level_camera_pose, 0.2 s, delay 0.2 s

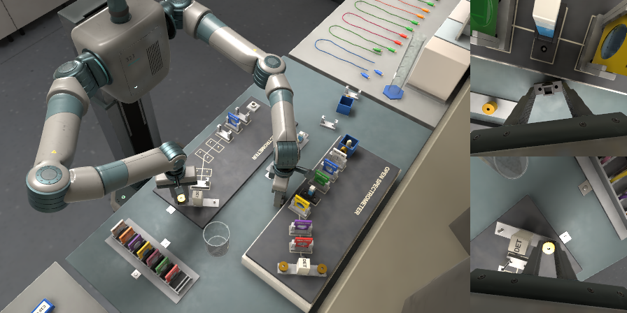R -185 1216 663, 0 100 0, -99 0 -12, 26. L 160 1241 690, 1 100 0, -27 0 -96, 63. Base. Camera 1243, 0 82 57, 100 0 0
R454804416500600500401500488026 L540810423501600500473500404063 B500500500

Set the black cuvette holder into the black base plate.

R454804416499600500421499561018 L540799423501600500476500403057
